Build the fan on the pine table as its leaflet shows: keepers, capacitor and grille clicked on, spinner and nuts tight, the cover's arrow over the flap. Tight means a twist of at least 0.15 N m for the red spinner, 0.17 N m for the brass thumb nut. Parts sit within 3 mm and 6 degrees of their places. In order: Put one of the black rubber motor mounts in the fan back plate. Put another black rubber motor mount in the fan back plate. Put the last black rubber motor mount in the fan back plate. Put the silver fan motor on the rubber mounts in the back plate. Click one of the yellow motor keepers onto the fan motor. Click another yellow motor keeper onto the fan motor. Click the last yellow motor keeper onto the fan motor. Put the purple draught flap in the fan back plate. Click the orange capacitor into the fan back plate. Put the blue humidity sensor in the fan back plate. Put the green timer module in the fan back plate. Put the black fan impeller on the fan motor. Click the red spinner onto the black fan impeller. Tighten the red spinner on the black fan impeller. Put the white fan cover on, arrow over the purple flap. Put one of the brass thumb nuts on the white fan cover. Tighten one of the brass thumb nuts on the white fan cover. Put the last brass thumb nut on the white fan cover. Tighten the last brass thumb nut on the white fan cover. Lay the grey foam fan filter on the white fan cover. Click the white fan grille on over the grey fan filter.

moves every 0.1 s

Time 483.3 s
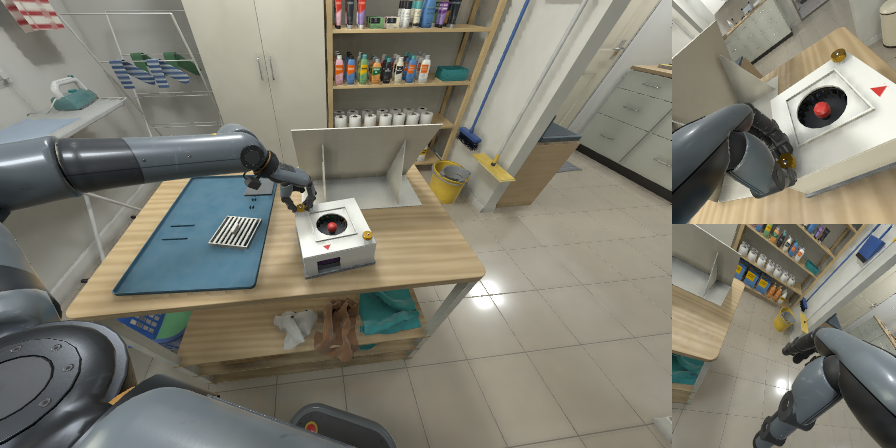C546 R623537282500600500525500597096t517487622i529606623m506607625r482607621e628560210 L476603366500600500407500462016t515469623i525437624m506437624r486457556e393537293 E515545

L501500500500531501500
L501499499500543501500
L501499499500540500500
L501499499499530500500
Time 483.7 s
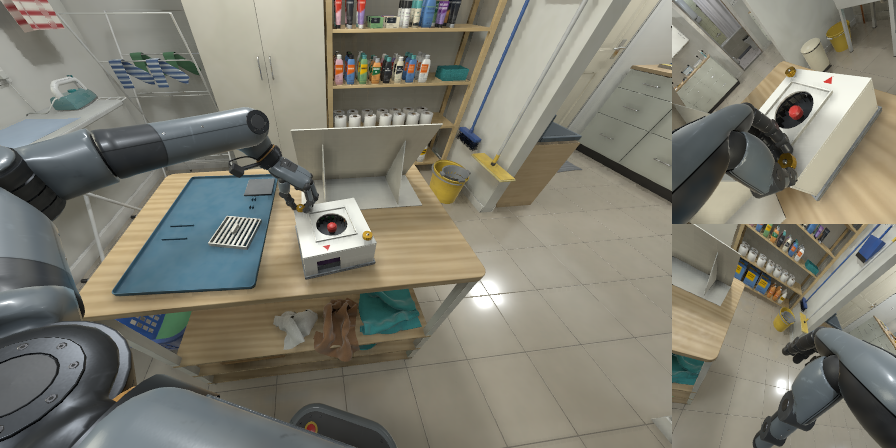C546 R623537282500600500525500597096t517487622i529606623m506607625r482607621e628560209 L476603366500600501401500515016t516469623i525437624m506437624r486457556e399542301 E515545

L501499499499517500500
hold
L501499498
hold
L501499498500500501500t500486496i500505498m500505498
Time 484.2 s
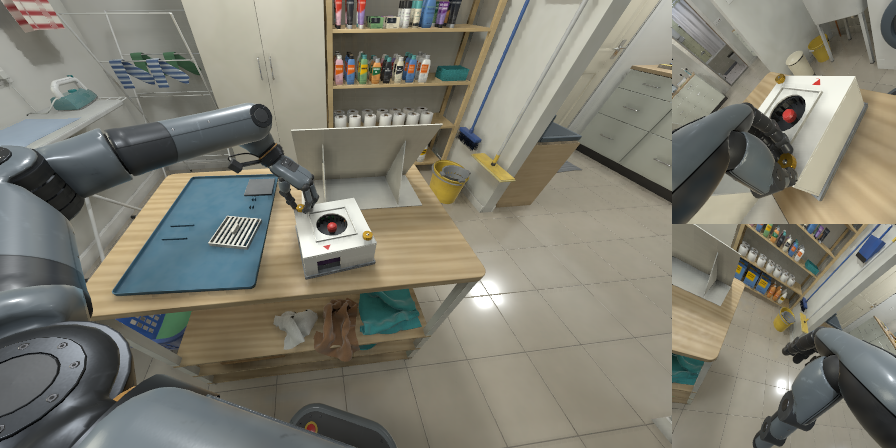C546 R623537282500600500525500597096t517487622i529606623m506607625r482607621e628560209 L476603366501600500403501525016t516469623i525437624m506437624r486457556e401543304 E515545

L501499498500499501500t500495499i500502500m500502500
L501499498500497501500t500501500i500499500m500499500
L501498498500493501500i500499500m500499500
L500498499500486501500t500501500i500498500m500498500
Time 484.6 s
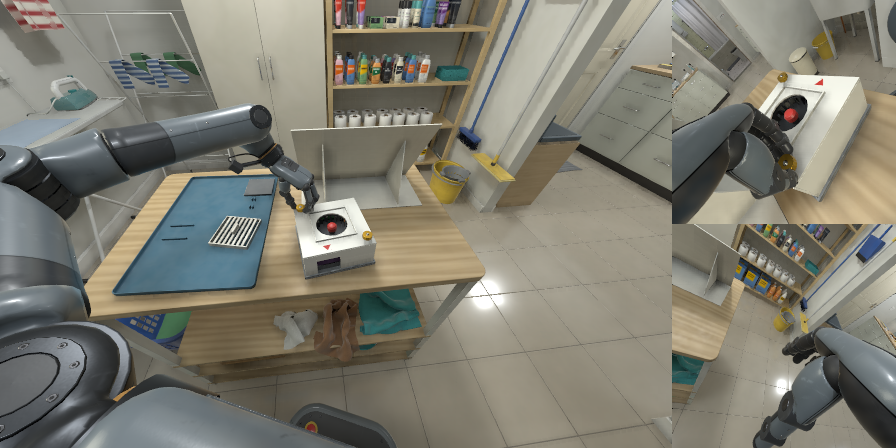C546 R623537282500600500525500597096t517487622i529606623m506607625r482607621e628560210 L476603366500600500402500521019t515472624i525436624m506437624r486457556e400543303 E515545

L500499499499472500500t501501500i500497500m500497500
L500500499500458501500t501504499i500495500m500495500r500500501
L499500499500455501500t502504499r500501505
R500500500 L500500499500459500500t501503500m500497500
